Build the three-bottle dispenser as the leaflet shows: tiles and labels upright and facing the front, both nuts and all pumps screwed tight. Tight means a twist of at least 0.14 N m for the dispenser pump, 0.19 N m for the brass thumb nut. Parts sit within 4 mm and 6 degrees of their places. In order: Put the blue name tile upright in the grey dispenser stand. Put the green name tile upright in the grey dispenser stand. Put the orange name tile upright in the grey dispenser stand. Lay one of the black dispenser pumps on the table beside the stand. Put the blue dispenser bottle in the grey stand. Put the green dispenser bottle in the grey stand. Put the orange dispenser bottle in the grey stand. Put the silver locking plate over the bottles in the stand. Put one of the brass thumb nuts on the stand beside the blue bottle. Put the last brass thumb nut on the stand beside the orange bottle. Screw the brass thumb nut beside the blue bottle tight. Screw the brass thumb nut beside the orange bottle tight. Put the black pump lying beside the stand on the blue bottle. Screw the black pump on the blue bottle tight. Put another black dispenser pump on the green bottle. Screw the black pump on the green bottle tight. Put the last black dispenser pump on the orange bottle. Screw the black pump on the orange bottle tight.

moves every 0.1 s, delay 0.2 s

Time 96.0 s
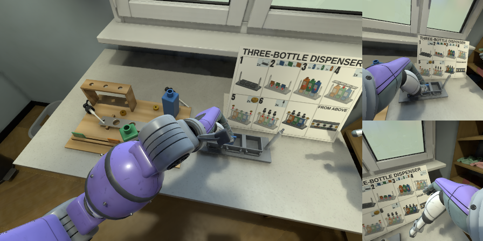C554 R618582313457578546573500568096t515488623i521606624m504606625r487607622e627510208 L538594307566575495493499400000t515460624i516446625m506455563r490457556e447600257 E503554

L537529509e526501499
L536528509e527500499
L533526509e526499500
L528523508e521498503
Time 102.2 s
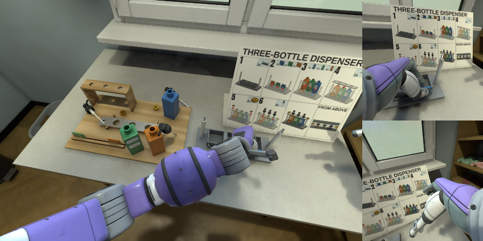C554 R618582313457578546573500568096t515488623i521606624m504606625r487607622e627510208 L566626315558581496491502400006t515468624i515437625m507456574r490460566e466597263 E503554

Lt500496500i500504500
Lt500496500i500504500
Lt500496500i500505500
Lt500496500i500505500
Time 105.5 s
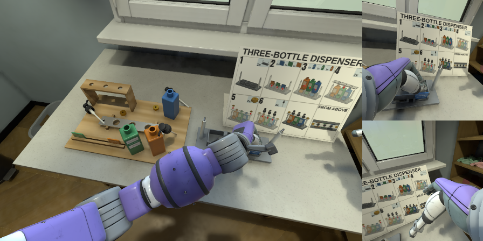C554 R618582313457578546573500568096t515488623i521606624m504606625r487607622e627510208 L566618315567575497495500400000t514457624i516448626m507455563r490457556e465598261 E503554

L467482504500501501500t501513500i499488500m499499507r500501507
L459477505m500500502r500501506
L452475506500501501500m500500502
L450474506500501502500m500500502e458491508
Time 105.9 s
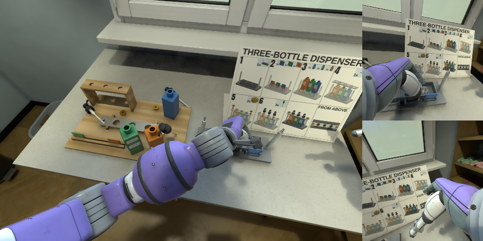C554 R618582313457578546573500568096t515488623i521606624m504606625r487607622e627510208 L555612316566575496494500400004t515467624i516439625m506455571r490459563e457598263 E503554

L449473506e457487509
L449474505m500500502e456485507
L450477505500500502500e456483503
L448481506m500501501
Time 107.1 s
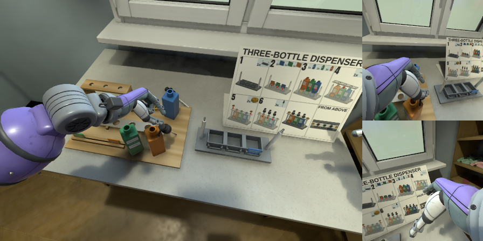C554 R618582313457578546573500568096t515488623i521606624m504606625r487607622e627510208 L487593323562579495493500400010t515471624i516436626m506456574r490460566e399573256 E503554

L444503506
L444507506
L447511506500500501500
L448518506500500502500
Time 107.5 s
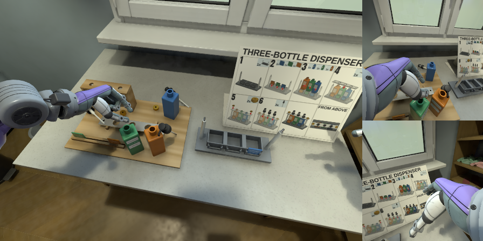C554 R618582313457578546573500568096t515488623i521606624m504606625r487607622e627510208 L462594325560580495492500400010t515471624i516436626m506456574r490460566e384553246 E503554

L450523505
L451527505500500501500
L451527505500501502500
L452528505
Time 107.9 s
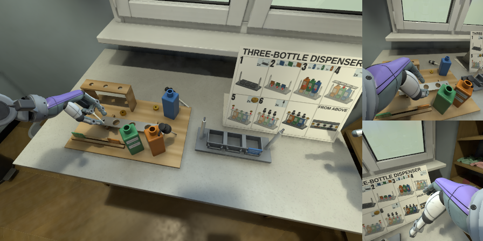C554 R618582313457578546573500568096t515488623i521606624m504606625r487607622e627510208 L440602328559581495492500400010t515471624i516436626m506456574r490460566e380540242 E503554

L451528505
L456526504500500501500
L462522503500500502500
L473515503
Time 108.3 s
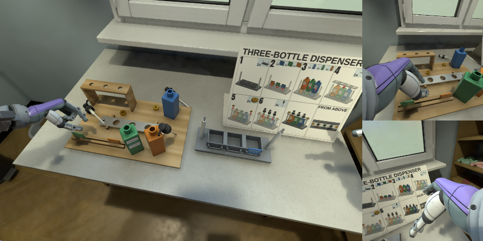C554 R618582313457578546573500568096t515488623i521606624m504606625r487607622e627510208 L419614330558582495491500400010t515471624i516436626m506456574r490460566e382547240 E503554

L484509502
L493505501
hold
L500500500
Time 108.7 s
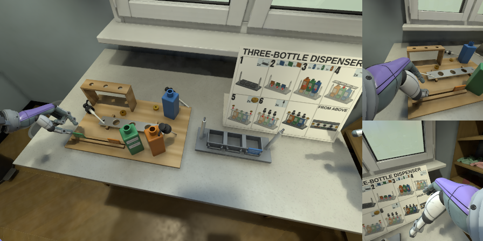C554 R618582313457578546573500568096t515488623i521606624m504606625r487607622e627510208 L409620331557582495491500400010t515471624i516436626m506456574r490460566e384554241 E503554

hold
hold
L500503500
L500506500
L500510500
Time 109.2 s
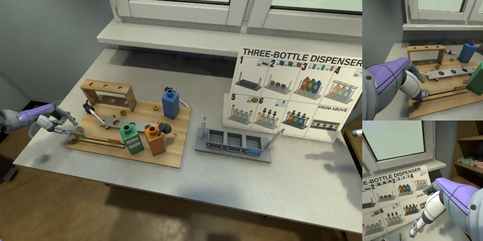C554 R618582313457578546573500568096t515488623i521606624m504606625r487607622e627510208 L409620331556583495491500400010t515471624i516436626m506456574r490460566e384554241 E503554

L500514499500501501500
L499516499
L500515499
L500512500
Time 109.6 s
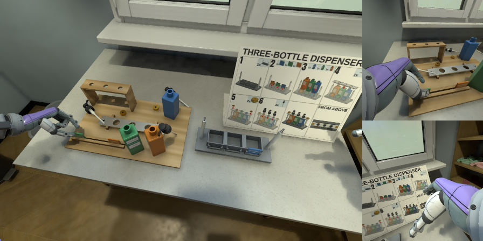C554 R618582313457578546573500568096t515488623i521606624m504606625r487607622e627510208 L409625330555583494490499400010t515471624i516436626m506456574r490460566e386558242 E503554

L500508500
hold
L500501500
hold
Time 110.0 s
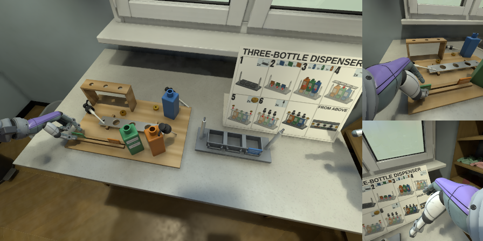C554 R618582313457578546573500568096t515488623i521606624m504606625r487607622e627510208 L409630330555583494490499400010t515471624i516436626m506456574r490460566e387561242 E503554

hold
Lt500495500i500506500
hold
Li500506500
Lt500496500i501506500
Lt500496500i501506500
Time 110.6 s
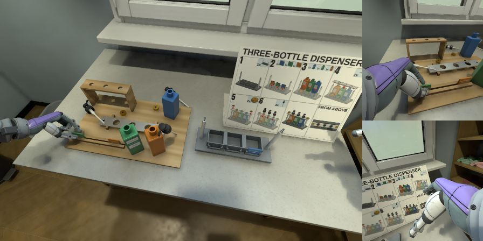C554 R618582313457578546573500568096t515488623i521606624m504606625r487607622e627510208 L409630330555583494490499400003t515467624i516441626m506457574r490460566e388562242 E503554

Lt500496500i501507499
Lt500496500
Lt500498499
Lt501493497i501508497m500500499r500500499
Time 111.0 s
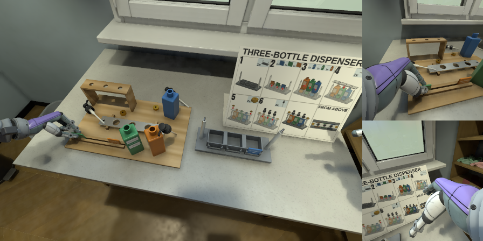C554 R618582313457578546573500568096t515488623i521606624m504606625r487607622e627510208 L409630330555583494490499400000t515463625i516447626m506457574r490460566e388562242 E503554

Lt501488495i502513495m500500497r500500497
Lt502486495i503514494
Lm500500497r500500497
Lm500500497r500500497
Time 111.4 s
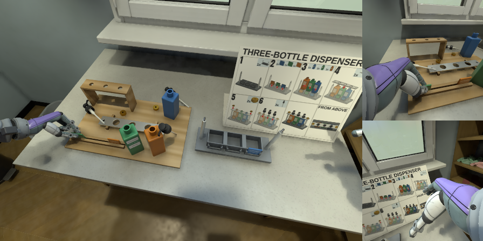C554 R618582313457578546573500568096t515488623i521606624m504606625r487607622e627510208 L409630330555583494490499400000t515462624i517448625m506456572r490460564e388562242 E503554

Lm500500497
Lm500500497r500500497
L500498500
L500494500m500500497r500499497
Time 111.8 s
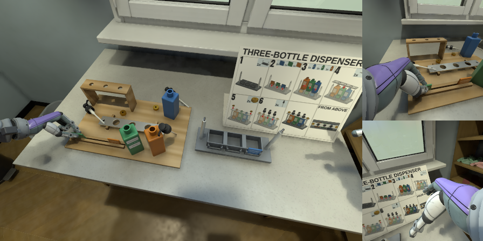C554 R618582313457578546573500568096t515488623i521606624m504606625r487607622e627510208 L409630330555583494490499400000t516462624i519448625m506456569r490460561e388562242 E503554

L503487499501500500500
L507479499i500513495m500500497r500499498
L515472498500500500500e488472496
L524466498
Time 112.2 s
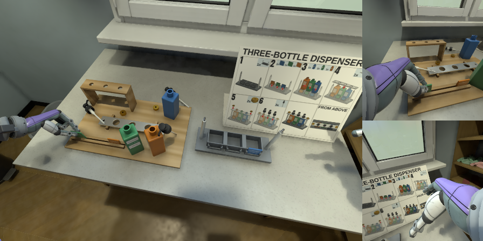C554 R618582313457578546573500568096t515488623i521606624m504606625r487607622e627510208 L410626330555583495490500400000t516462624i519448625m506456565r490459557e386560241 E503554

L532463497m500499499r500499499
L538461496
L541461496
L542461496
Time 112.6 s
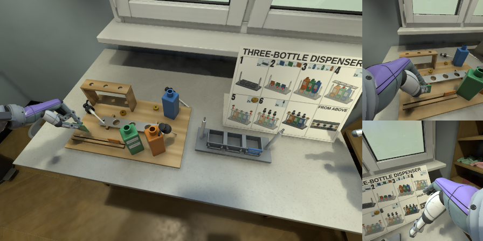C554 R618582313457578546573500568096t515488623i521606624m504606625r487607622e627510208 L420611329555583495491500400000t515462624i517448625m506456563r490458556e381546240 E503554

L542462496500499499500
L543462496
L544465496
L545472496
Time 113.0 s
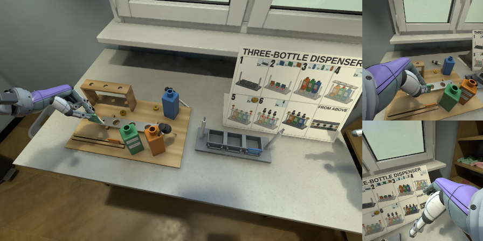C554 R618582313457578546573500568096t515488623i521606624m504606625r487607622e627510208 L438595327555583495491500400000t515462624i517448625m506455563r490457556e379533241 E503554

L548480496
L552487496
L553494495
L556498495
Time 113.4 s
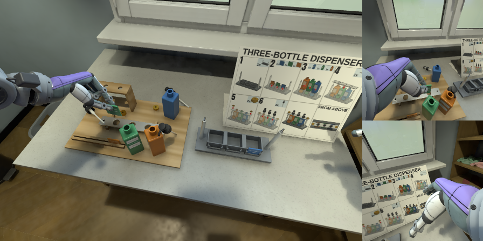C554 R618582313457578546573500568096t515488623i521606624m504606625r487607622e627510208 L458584326555583495491500400000t515462624i517448625m506455563r490457556e381542244 E503554

L556500495500499500500
L556500495
L557500495
L555502495
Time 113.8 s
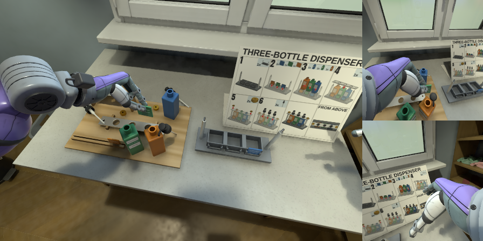C554 R618582313457578546573500568096t515488623i521606624m504606625r487607622e627510208 L482583324556583496492500400000t515462624i517448625m506455563r490457556e392563256 E503554

L554507494
L551514495e545523520
L548521496500499500500e541521512
L547528495
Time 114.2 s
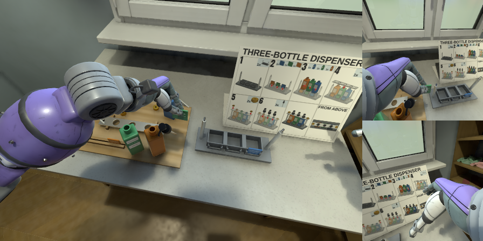C554 R618582313457578546573500568096t515488623i521606624m504606625r487607622e627510208 L506585322555583496492500400000t515462624i517448625m506455563r490457556e412578270 E503554

L545533495
L543536496
L544537496
L543536496e535514494
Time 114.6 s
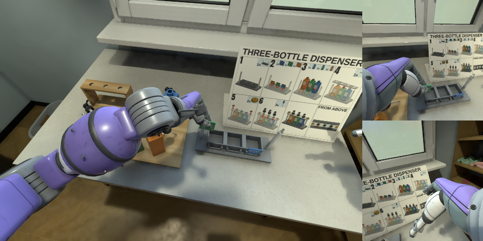C554 R618582313457578546573500568096t515488623i521606624m504606625r487607622e627510208 L525597320555583496493500400000t515462624i517448626m506455563r490457556e429587273 E503554

L540534496e532511494
L535531497e530509493
L527524497e524507493
L518518498500499500500e516504495
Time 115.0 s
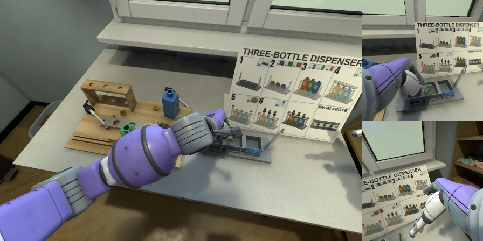C554 R618582313457578546573500568096t515488623i521606624m504606625r487607622e627510208 L543612319555583496493500400000t515462624i517448626m506455563r490457556e445593271 E503554

L509510499
L504504500
L501501500
hold
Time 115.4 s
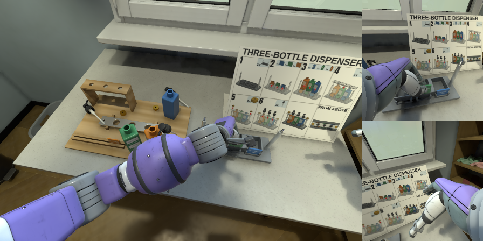C554 R618582313457578546573500568096t515488623i521606624m504606625r487607622e627510208 L550618318555583496494500400000t515462624i517448626m506455563r490457556e452595269 E503554

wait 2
L499502499501498499500
L499504498503496498500
L499505498502497499500
L500505500
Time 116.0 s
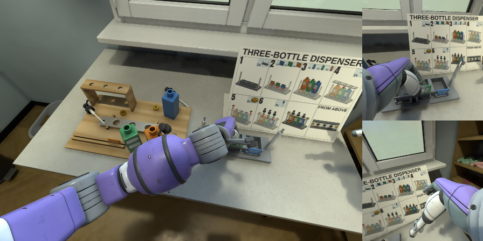C554 R618582313457578546573500568096t515488623i521606624m504606625r487607622e627510208 L550619318556583498495501400000t515462624i517448626m506455563r490457556e453595268 E503554

L501505501
L501505501
L500506501
L499506501
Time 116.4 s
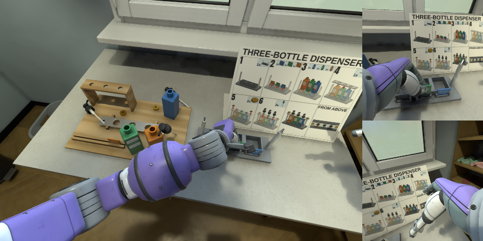C554 R618582313457578546573500568096t515488623i521606624m504606625r487607622e627510208 L550621318556583501497502400000t515462624i517448626m506455563r490457556e453597266 E503554

L500508500
L500509500
L500511500
L500509500t503487496r500499500
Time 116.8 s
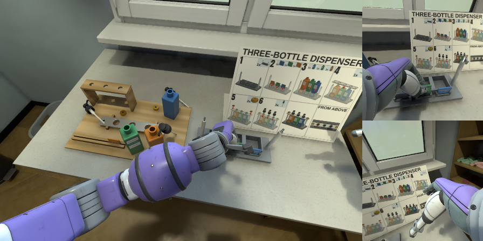C554 R618582313457578546573500568096t515488623i521606624m504606625r487607622e627510208 L550623318557582500497502400000t515462624i517448625m506455563r490457556e453597265 E503554

L500507500
L500505500
hold
hold
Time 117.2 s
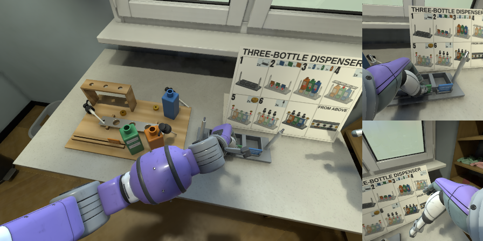C554 R618582313457578546573500568096t515488623i521606624m504606625r487607622e627510208 L550627318556583500497502400000t515462624i517448626m506455563r490457556e453598264 E503554

hold
L500500500500500501500t501493498i501507498
Lt500501500i500501500
Li500499500
L500500500500500499500t500502500i500499500
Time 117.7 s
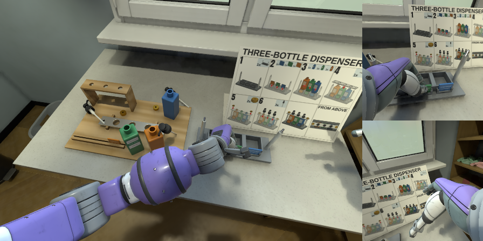C554 R618582313457578546573500568096t515488623i521606624m504606625r487607622e627510208 L550628318556583500497502400000t515462624i516447626m506455563r490456556e453598264 E503554

L499496500t500501500i499497500
L499492500t500502500i499495500e498498504
L500485500t501506500i498485500m500501504r500502504e499497507
L500481500t501507499i498482499m500500506r500503506e501497507
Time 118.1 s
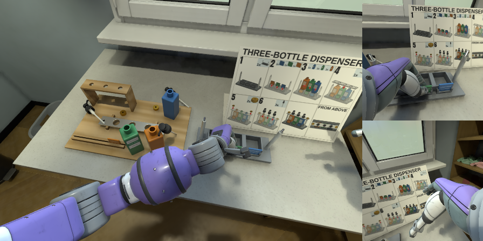C554 R618582313457578546573500568096t515488623i521606624m504606625r487607622e627510208 L550627318556583500497502400000t515465624i517448626m506455563r490456556e453598264 E503554

L501483500t500503500i499489499m500501504r500503507e501498505
L501489500t500499500i500500499m500500506r500501505e501498504
L500495500r500500504
Li500504500m500500505
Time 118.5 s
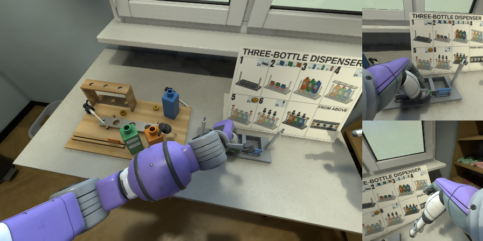C554 R618582313457578546573500568096t515488623i521606624m504606625r487607622e627510208 L550620318557582501497503400012t515471624i515433625m506456568r490460561e453596266 E503554

Lr500500502
hold
L499499500t500502500i500499500
L495496500500500501500
L490491501500500502500
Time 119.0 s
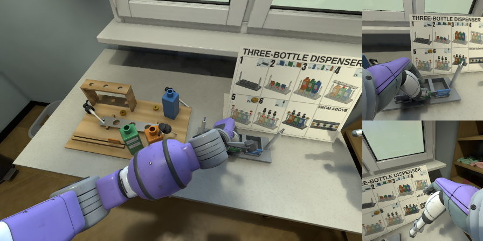C554 R618582313457578546573500568096t515488623i521606624m504606625r487607622e627510208 L550619318556583500497502400007t515469624i515437625m507457574r490460566e453596267 E503554

L481484502500500503500
L472477502500500505500
L465471502500501506500e476489513
L459467502500501507500e473485515
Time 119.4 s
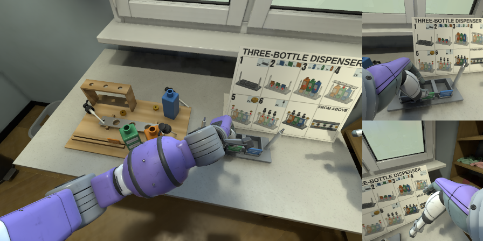C554 R618582313457578546573500568096t515488623i521606624m504606625r487607622e627510208 L546615318554584501497502400009t515471624i515436625m507456574r490460566e450595268 E503554

L457467503500501508500e472484515
L456469503500501508500e472483513
L453475503500501508500e468483509
L450482503500501508500e464482503
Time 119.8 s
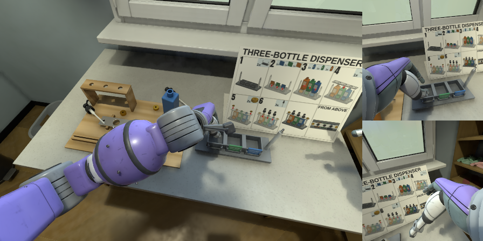C554 R618582313457578546573500568096t515488623i521606624m504606625r487607622e627510208 L529602319546589501496503400010t515471624i515436625m507456574r490460566e439590273 E503554

L448490503499501508500e460482497
L446495503499501508500e457481491
L446498504500501507500e455479486
L446499504500501507500e456476482
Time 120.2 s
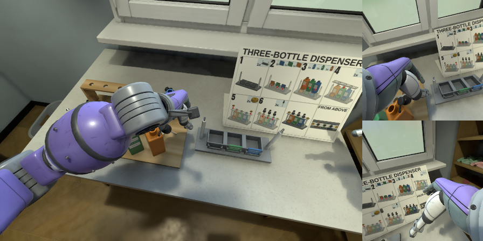C554 R618582313457578546573500568096t515488623i521606624m504606625r487607622e627510208 L508594320536593500495502400010t515471624i515436625m507456574r490460566e423583274 E503554

L444500504500501508500e456473479
L445500503500501508500e459471477
L446501503500500508500e462468475
L446501503500500508500
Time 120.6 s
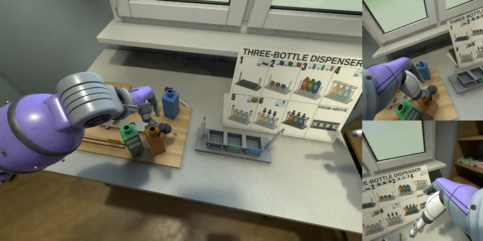C554 R618582313457578546573500568096t515488623i521606624m504606625r487607622e627510208 L484594322526597500493502400010t515471624i515436625m507456574r490460566e404573267 E503554

L451509503500501507500
L458518503500501507500
L467530503500500508500
L474539502500500508500
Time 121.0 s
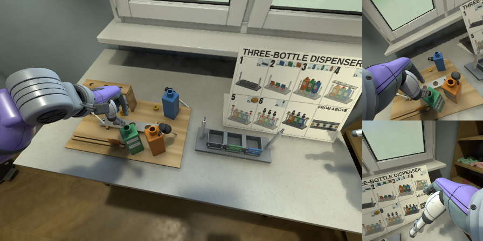C554 R618582313457578546573500568096t515488623i521606624m504606625r487607622e627510208 L461596323515599500492501400010t515471624i515436625m507456574r490460566e390559256 E503554

L482541501500501506500
L486538500500501505500
L491529500501500504500
L495518500501500503500
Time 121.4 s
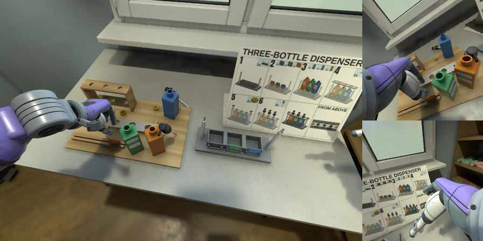C554 R618582313457578546573500568096t515488623i521606624m504606625r487607622e627510208 L449611324505600499491500400010t515471624i515436625m507456574r490460566e387557250 E503554

L498509500
hold
hold
hold
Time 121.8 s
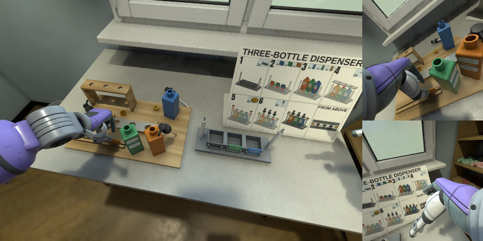C554 R618582313457578546573500568096t515488623i521606624m504606625r487607622e627510208 L446619324500600500491500400010t515471624i515436625m507456574r490460566e388560248 E503554

L500502500
L500506501
L500511501
L500515500
L501517500
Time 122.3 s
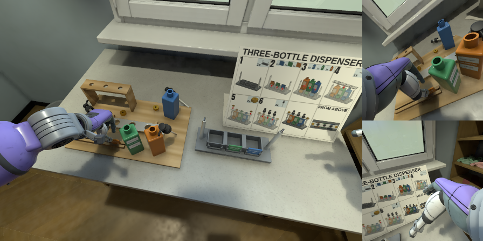C554 R618582313457578546573500568096t515488623i521606624m504606625r487607622e627510208 L446621324500600500491500400010t515471624i515436625m507456574r490460566e388561248 E503554

L501517500
L500513501500499501500
L500508500
L500504500500500500500
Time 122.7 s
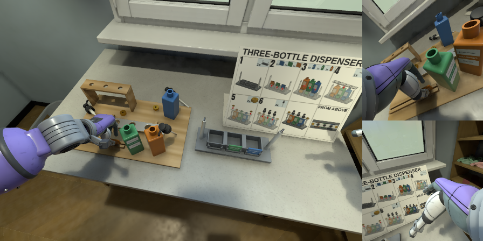C554 R618582313457578546573500568096t515488623i521606624m504606625r487607622e627510208 L446627324500600500491500400010t515471624i515436625m507456574r490460566e390564248 E503554

L500501500
hold
hold
Lt500497500i500503500
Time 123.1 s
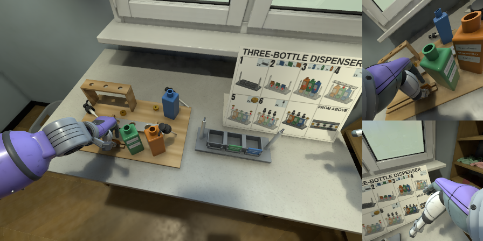C554 R618582313457578546573500568096t515488623i521606624m504606625r487607622e627510208 L446630324500600500491500400010t515471624i515436625m507456574r490460566e391566247 E503554

Lt500495500i501505500
hold
Lt500496500i501505500
Lt500496500i500505500
Lt500496500i500505500
